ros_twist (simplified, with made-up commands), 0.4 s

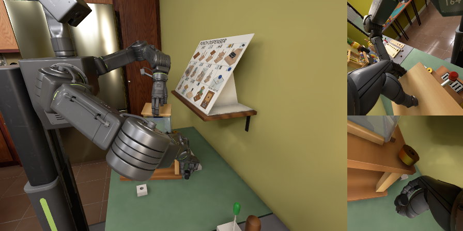R 457 -176 57, -7 -4 -100, 86 50 -9, 25, tips 14 20 104, 20 57 105, 5 57 105, -9 36 47, -18 35 43. L 363 -49 317, 0 20 -98, 27 94 19, 61, tips 12 -3 105, 20 -77 106, 6 -78 105, -8 -35 47, -19 -35 43. Base. Camera 243 -731 549, 26 90 -36, 96 -29 -2

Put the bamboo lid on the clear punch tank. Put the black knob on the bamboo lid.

right_twist: {linear: {x: 0.000, y: 0.000, z: 0.000}, angular: {x: 0.00, y: 0.00, z: 0.00}}
right_gripper: {position: 0.010}
right_thumb: {thumb_x: 0.000, thumb_y: 0.000, thumb_z: 0.000}
right_index: {index_x: 0.000, index_y: 0.000, index_z: 0.000}
right_middle: {middle_x: 0.000, middle_y: 0.000, middle_z: 0.000}
right_ring: {ring_x: 0.000, ring_y: 0.000, ring_z: 0.000}
right_little: {little_x: 0.000, little_y: 0.000, little_z: 0.000}
left_twist: {linear: {x: 0.006, y: -0.009, z: -0.010}, angular: {x: 0.00, y: -0.02, z: 0.02}}
left_gripper: {position: 0.047}
left_thumb: {thumb_x: 0.000, thumb_y: 0.000, thumb_z: 0.000}
left_index: {index_x: 0.000, index_y: 0.000, index_z: 0.000}
left_middle: {middle_x: 0.000, middle_y: 0.000, middle_z: 0.000}
left_ring: {ring_x: 0.000, ring_y: 0.000, ring_z: 0.000}
left_little: {little_x: 0.000, little_y: 0.000, little_z: 0.000}
cmd_vel: {linear: {x: 0.000, y: 0.000}, angular: {z: 0.000}}
